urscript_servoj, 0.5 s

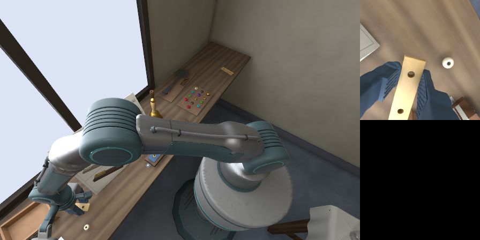R joints -49 62 80 11 37 0, 436 506 63, -7 10 -99, -63 77 12, 29. Torso joints 278. Base. Camera 85 343 863, 35 -48 -81, -76 -65 5
servoj([-0.8492, 1.0758, 1.3990, 0.1998, 0.6494, 0.0081])
rq_move(173)
set_torso([0.278])
set_base([0.000, 0.000, 0.0000])

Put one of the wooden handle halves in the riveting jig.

servoj([-0.8632, 0.9944, 1.5081, 0.1609, 0.7093, -0.6617])
rq_move(197)
set_base([0.000, 0.000, -0.0001])
